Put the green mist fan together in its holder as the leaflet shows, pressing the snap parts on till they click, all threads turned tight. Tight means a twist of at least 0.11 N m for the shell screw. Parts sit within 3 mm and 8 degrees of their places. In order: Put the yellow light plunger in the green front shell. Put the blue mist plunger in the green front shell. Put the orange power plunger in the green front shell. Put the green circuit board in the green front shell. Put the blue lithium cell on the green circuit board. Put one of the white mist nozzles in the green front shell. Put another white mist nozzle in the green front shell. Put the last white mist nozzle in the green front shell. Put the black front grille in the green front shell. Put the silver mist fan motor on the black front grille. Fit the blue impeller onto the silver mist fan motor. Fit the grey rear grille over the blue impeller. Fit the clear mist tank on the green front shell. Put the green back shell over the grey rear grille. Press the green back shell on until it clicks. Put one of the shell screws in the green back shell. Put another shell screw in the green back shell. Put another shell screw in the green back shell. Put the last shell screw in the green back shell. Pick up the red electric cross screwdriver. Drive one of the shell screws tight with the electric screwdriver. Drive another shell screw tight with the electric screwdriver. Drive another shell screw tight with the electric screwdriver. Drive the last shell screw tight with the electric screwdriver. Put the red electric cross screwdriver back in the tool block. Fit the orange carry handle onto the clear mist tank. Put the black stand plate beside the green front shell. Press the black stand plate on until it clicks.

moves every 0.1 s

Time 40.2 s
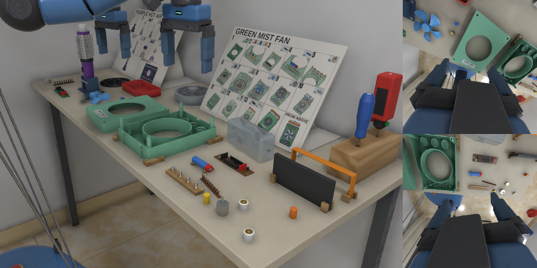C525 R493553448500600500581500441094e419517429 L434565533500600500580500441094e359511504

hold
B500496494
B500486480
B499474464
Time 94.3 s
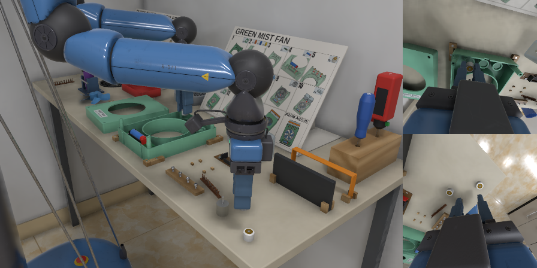C525 R520598388500600500492500400036e443526407 L489600504500600500561500421019e411524508

R506510482500517499500
R504510485500516500500
R503510488500513500500
R503509492500510500500
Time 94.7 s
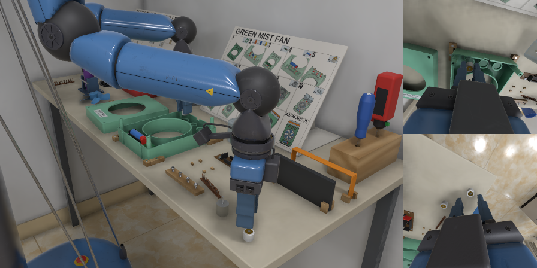C525 R521603381500600501470500405036e447526405 L489600504500600500561500421019e410524508

R502508495500509500500
R501508497499508500500
R500505498
R500501499500501500500
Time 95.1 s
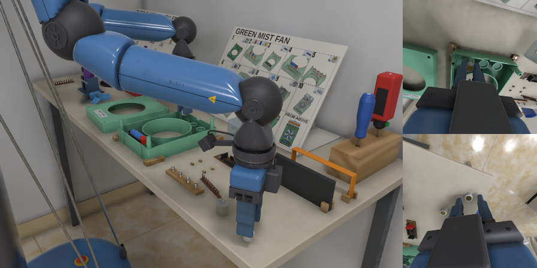C525 R522606380500600500462500408036e449525404 L489600504500600500561500421019e410524508

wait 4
R500499501
L500499500
R499500501
hold
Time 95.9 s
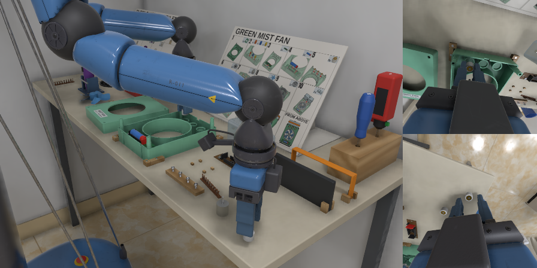C525 R522606380500600500461500408036e449525404 L489600504500600500561500421019e411524508

R500500500
hold
L500502500
L499505500
L498508499
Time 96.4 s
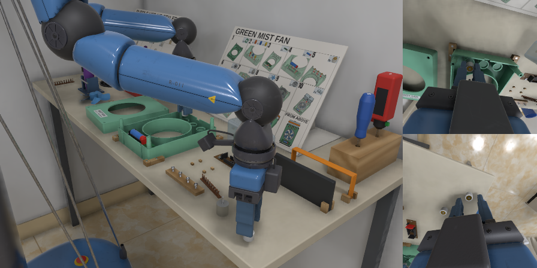C525 R522606380500600500461500408036e449525404 L489601504500600500561500421019e411524508

L498510499
L500511500
L500511500
L500508500
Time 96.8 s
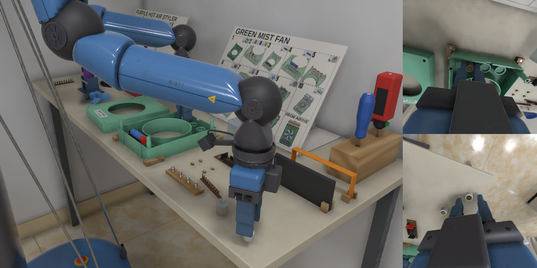C525 R522606380500600500461500408036e449525404 L488606504500600500561500421019e412524508

hold
hold
hold
R502508501
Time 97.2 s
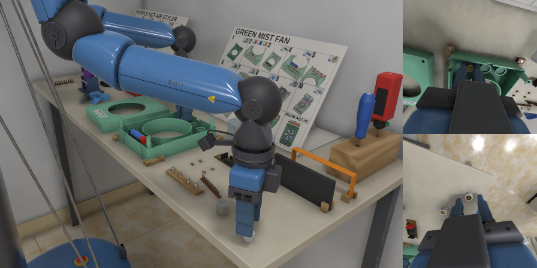C525 R522606380500600500461500408036e449525404 L488606504500600500561500421019e412524508

R503516502
R502513501
R500506500
hold
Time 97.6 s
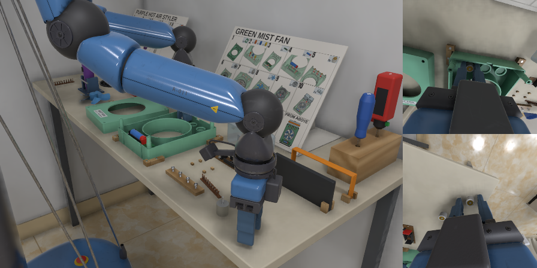C525 R522611381500600500461500408036e451525403 L488606504500600500561500421019e412524508

hold
R500500501500499499474 L499502500500500500510
L499502500500500500505
R500500500500500500500
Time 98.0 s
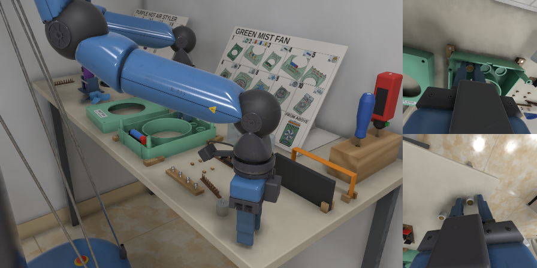C525 R522611381500600500462500407036e451525404 L488606504500600500561500421026e412524507

hold
hold
hold
R500499500 L500498500
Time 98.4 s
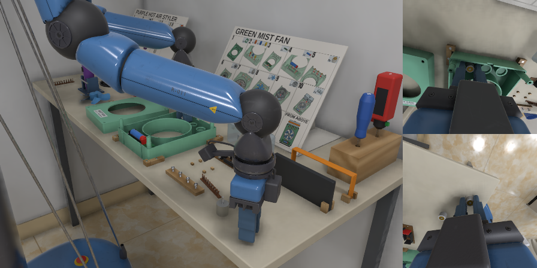C525 R522611381500600500462500407019e451525404 L488607504500600500561500421024e412524508

R500495500 L501488500
R500491501 L500477501
R499488507500498500500 L497468503
R498485515500495500500 L495465507
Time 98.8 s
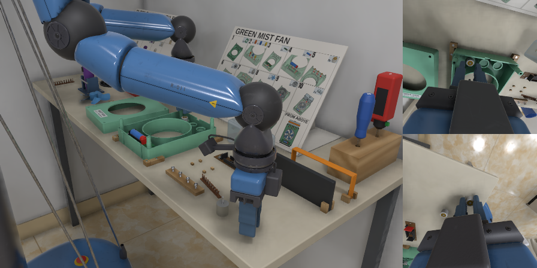C525 R523608382500600500463500407019e449525404 L488598504501600500561500421024e409525508

R495482527500492500500 L490469515
R493480538500489500500 L485474524500500501528
R493480545500488500500 L479483533
R493482547501487501500 L476492541
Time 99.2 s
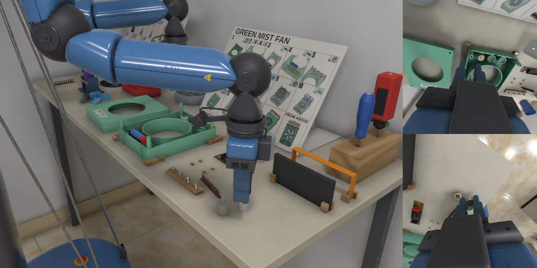C525 R520599397501600499478499403019e442527408 L482586514500600500561500421024e402526510

R492483548501487501500 L474500546501501500500
R491484549501487500500 L473504547501503500500
R490486549500487500500 L473507547501508501500
R490487549500488500500 L475509548501514501500
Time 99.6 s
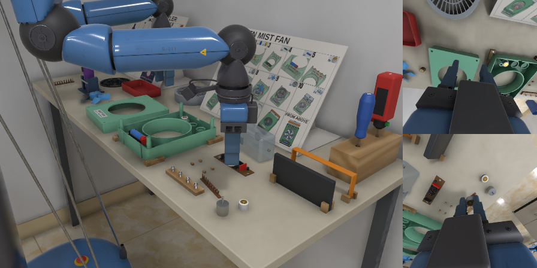C525 R516592419500600499498499400019e437527410 L470587534500600500556500417052e394527510

R489489549501488500500 L476510549500517500500
R489491550501487501500 L477510550500518500500
R489492550501487501500 L478509550501518500500
R489492550501487500500 L480507551501518500500
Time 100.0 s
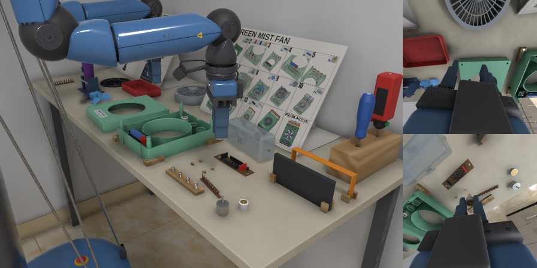C525 R511588441500600499517499401019e436527412 L460591556501600499532499405052e393527512

R489494551501487500500 L479506551501518501500
R489495551501487500500 L479506551501518501500
R490497551501487500500 L479505551501518500500
R490500551500488501500 L478505551501518500500
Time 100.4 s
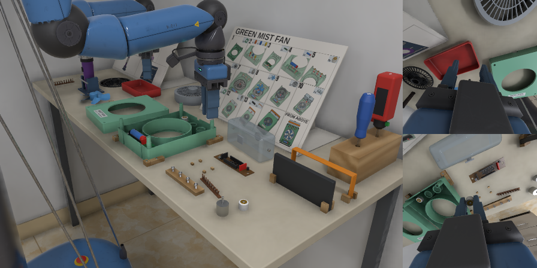C525 R506586463501600500536500407019e440526416 L451594578500600499505499400052e398526519

R490504550500488501500 L475505549501516501500
R490509547501488500500 L472505547501513501500
R492517539501489500500 L468506544501507500500
R495524529501490500500 L465507542
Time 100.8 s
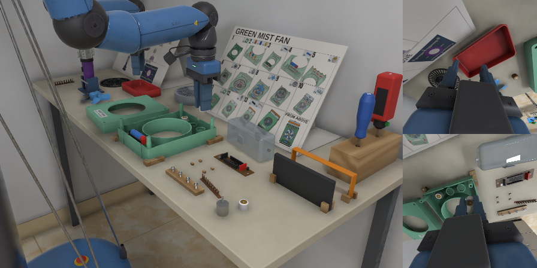C525 R502590483500600499552499415019e446524426 L439596599500600500487500401052e400524530

R497527518501491500500 L462508538
R498526509501493500500 L460509535
R499516503501496500500 L458510532
L459511528
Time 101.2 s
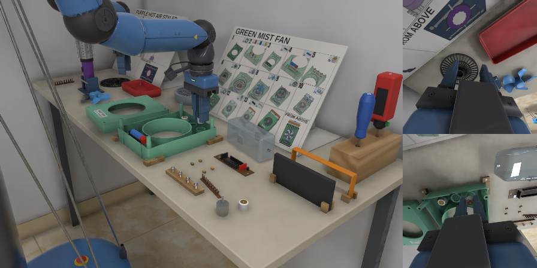C525 R501600488500600500561500421019e449523430 L421601614500600500487500401052e398521541

L468512520
L479511512
L489507506
hold
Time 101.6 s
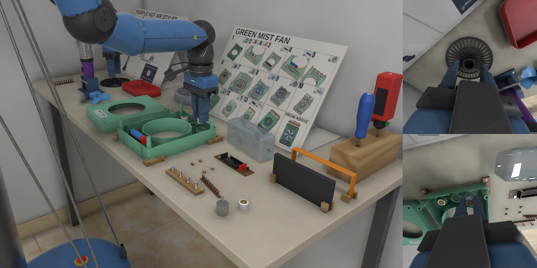C525 R500600488500600500561500421019e449523430 L411605621500600500487500401052e396518547

hold
hold
R500503499
R500506499499500500500
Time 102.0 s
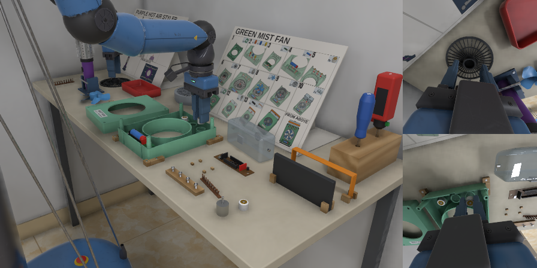C525 R501601488500600500561500421019e449523430 L411605621500600500487500401052e396518547

R500508500
R500510500
R500511500
R500510500
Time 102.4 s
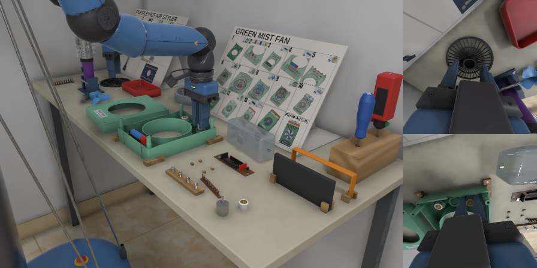C525 R501605488500600499561500421019e450523431 L411605621500600500487500401052e396518547

R500506499
hold
hold
hold
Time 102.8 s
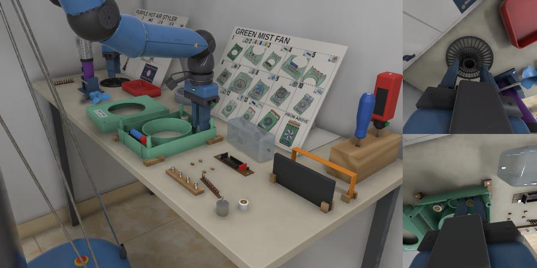C525 R501606488500600500561500421019e450522431 L411605621500600500487500401052e396518547

R500502499500500500510
R500502499500500500505
hold
hold
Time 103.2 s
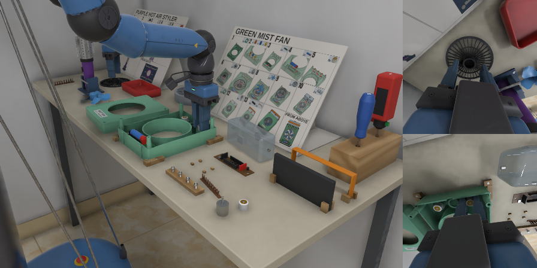C525 R501606488500600500561500421020e450522431 L411605621500600500487500401052e396518547

hold
hold
R500498500
R499488500
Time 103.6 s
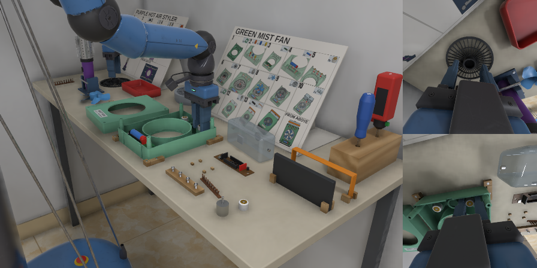C525 R501607488500600500561500421024e450523431 L411605621500600500487500401052e396518547

R499476499
R501469496500503500500 L499500500
R502467492500507500500
R503470483500508500500
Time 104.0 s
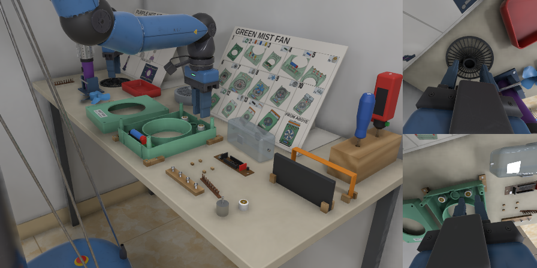C525 R501594486500600500557500418024e447524428 L411605621500600500487500401052e396518547

R506475473500509500512
R508482463499510500500
R509489455499511500500
R510496451500512500500
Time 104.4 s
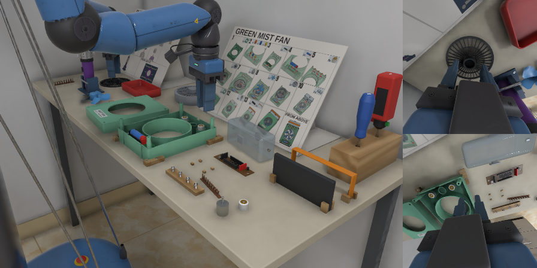C525 R504586471500600500544500410031e443526420 L411605621500600500487500401052e396518547

R510502449500512500500
R511506449499511500500
R512508450499511500500
R513509451500512500500
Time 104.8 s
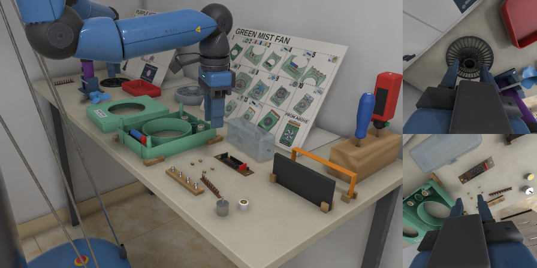C525 R509588448500600500528500404036e438527413 L411605621500600500487500401052e396518547

R514511452500512500500
R516514453499512500500
R517517454499512500500
R516518453499511500500
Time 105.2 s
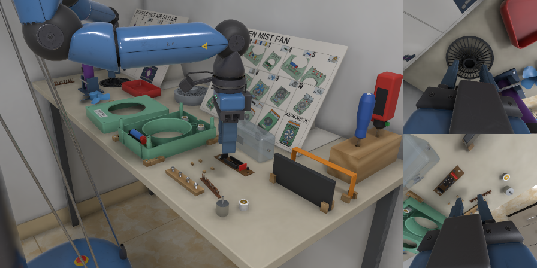C525 R516594428499600501509501400036e438527411 L411605621500600500487500401052e396518547

R514519453499511499500
R513519455499511499500
R511519459499511500500
R509517469499509500500
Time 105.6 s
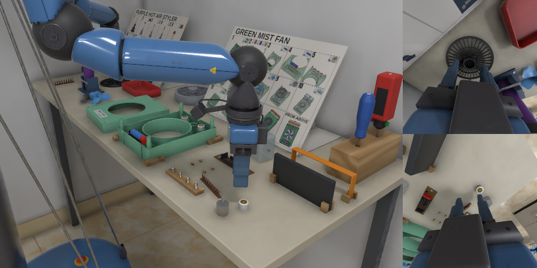C525 R521602408499600500493500400036e444526410 L411605621500600500487500401052e396518547

R505514481499506499500
R503507491
hold
R500500500500500500500
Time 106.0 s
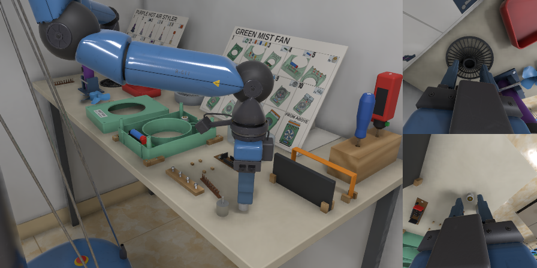C525 R523606403500600500487500401036e446526409 L411605621500600500487500401052e396518547

hold
R500501500
R499509500
R498516500
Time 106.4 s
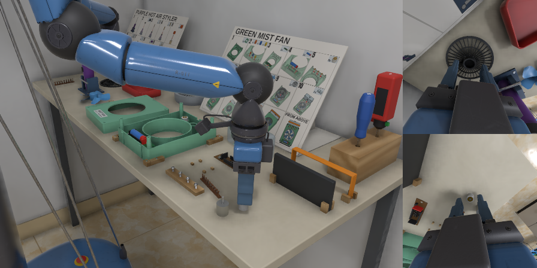C525 R523608403500600500487500401036e446526409 L411605621500600500487500401052e396518547

R498513500
R500506500
hold
R500500500
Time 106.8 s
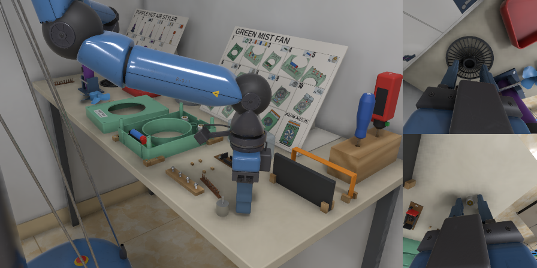C525 R522611403500600500487500401036e447526409 L411605621500600500487500401052e396518547

R500500500500500500474
hold
hold
hold
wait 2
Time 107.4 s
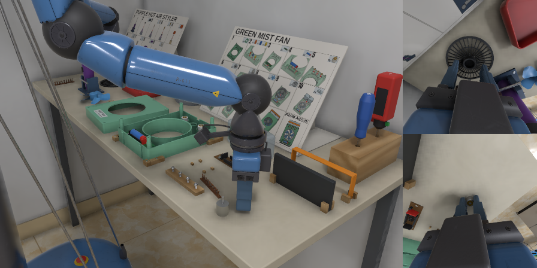C525 R522611403500600500487500401019e447526409 L411605621500600500487500401052e396518547

R500499500
R500495500 L501500500
R499490501
R498483505500497500500 L501499500
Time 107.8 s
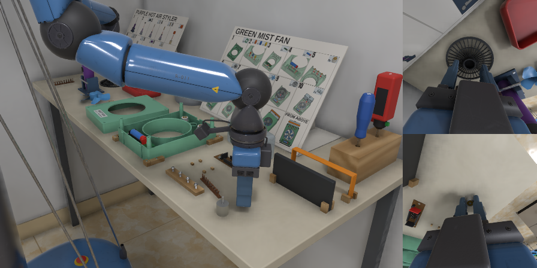C525 R522608404500600500488500401018e446526409 L411605621500600500487500401052e396518547

R496477512500494500500
R492478525500492500500 L500500500
R489482537501491501500
R486487545501490501500
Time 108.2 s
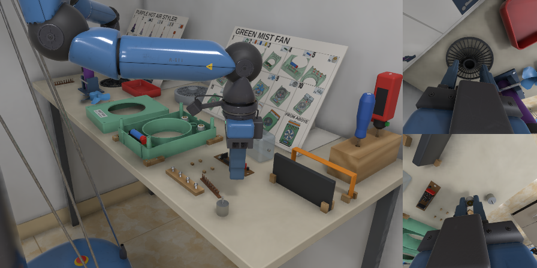C525 R519599416500600500500500400018e441527410 L411605621500600500487500401052e396518547

R485490550500489500500
R484493552500488500500
R484493552501488500500
R484492552501488501500
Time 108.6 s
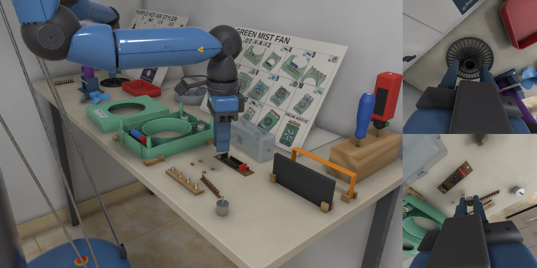C525 R512596439500600499518499402018e437527412 L411605621500600500487500401052e396518547

R484491552501488501500
R485491552501488500500
R485492553501489500500
R485494553501489501500
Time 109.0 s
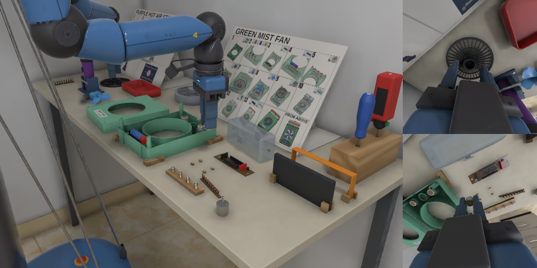C525 R505592462500600499536499407018e439527415 L411605621500600500487500401052e396518547

R484496553501488501500
R484499553501488500500
R485503552501489500500
R487509547501489500500
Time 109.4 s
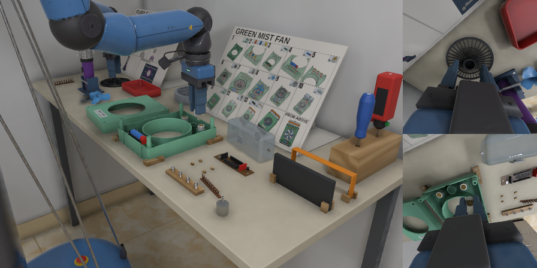C525 R498592485500600500552500414018e444525424 L411605621500600500487500401052e396518547

R488513540500490500500
R491518528500492501500
R495519516501494501500
R499512507501497500500
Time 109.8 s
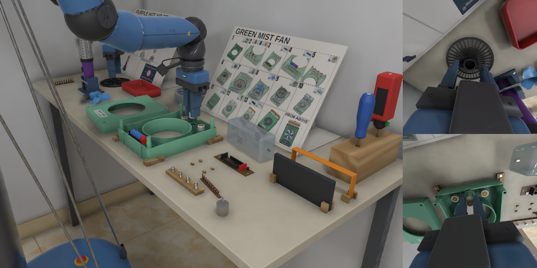C525 R494600496499600500561500421018e448523433 L411605621500600500487500401052e396518547

R500504501
hold
hold
R499503500
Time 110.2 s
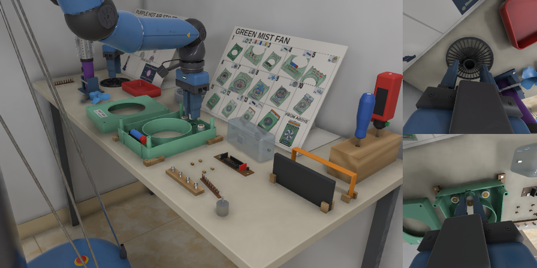C525 R495600496500600500561500421018e448522433 L411605621500600500487500401052e396518547

R499506500
R500508500
R500510500
R500511500
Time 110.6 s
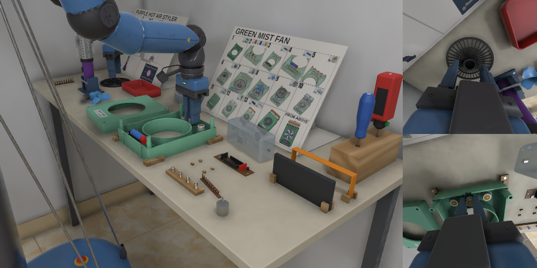C525 R494605496500600500561500421018e449522434 L411605621500600500487500401052e396518547

R500510500
hold
hold
hold
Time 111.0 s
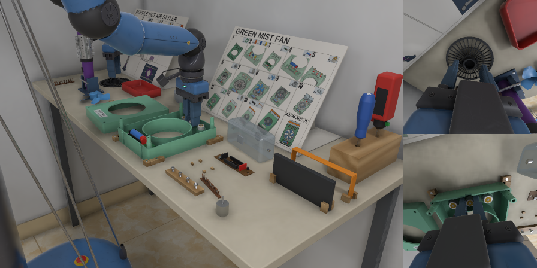C525 R494607496500600500561500421018e450522435 L411605621500600500487500401052e396518547

L498510500
L497519500
L498515500499500500500
L499506501
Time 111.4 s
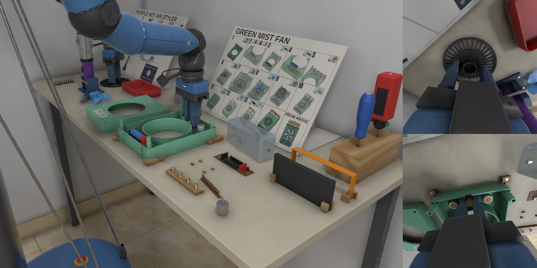C525 R494607496500600500561500421018e450522435 L410611621500600499487499401052e397516551

L500502500
hold
hold
R500501500500500500510 L500499500500500500471
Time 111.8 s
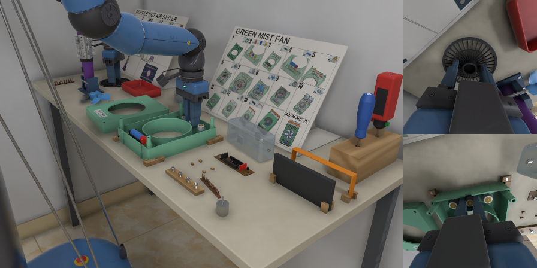C525 R494607496500600500561500421018e450522435 L410611621500600500487500401052e397516551

R500501500500500500505
hold
L500500500
R500500500
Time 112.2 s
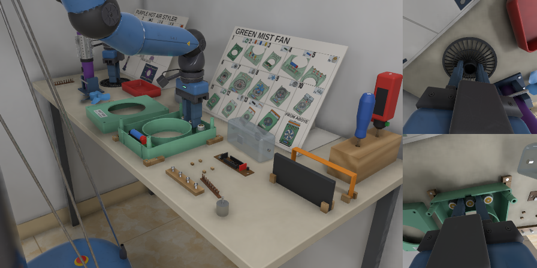C525 R494607496500600500561500421028e450522435 L410611621500600500487500401032e397516551

hold
R500498499500500500494
R500488500 L500496500
R500480499 L501490499
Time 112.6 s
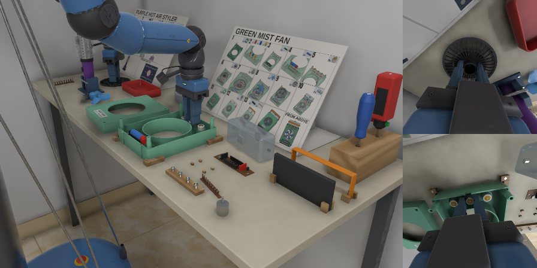C525 R494603496500600500561500421022e449522434 L410610621500600500487500401032e397516551

R500481492500502500500 L506481497
R501487483500505500500 L514475494
R503490470500507500500 L524470487
R504490458500509500522 L532468479
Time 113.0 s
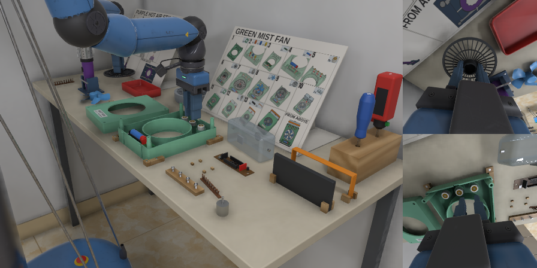C525 R495597486500600500554500416022e445524427 L418599617500600500487500401032e397520544

R504491451500511500500 L534471471
R504493448500512500500 L532476465
R504494447500512500500 L529482459
R505495447499512500500 L526487455
